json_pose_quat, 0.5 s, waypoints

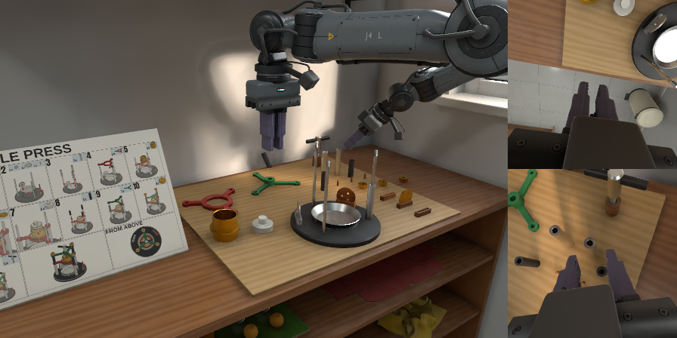R 481 -181 131, 55 32 -77, 50 -87 0, 36. L 209 310 281, 0 1 -100, 0 -100 -1, 13. Base. Camera -401 715 505, 80 -48 -36, -51 -86 -1
{"right": {"position": [0.481, -0.181, 0.131], "rotation": [0.089, -0.908, -0.243, -0.329], "gripper": 0.036}, "left": {"position": [0.209, 0.310, 0.281], "rotation": [0.003, -1.000, 0.001, 0.001], "gripper": 0.013}, "base": [0.000, 0.000, 0.000]}

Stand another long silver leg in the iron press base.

{"right": {"position": [0.514, -0.160, 0.087], "rotation": [0.086, -0.907, -0.244, -0.332]}, "left": {"position": [0.210, 0.310, 0.281]}}
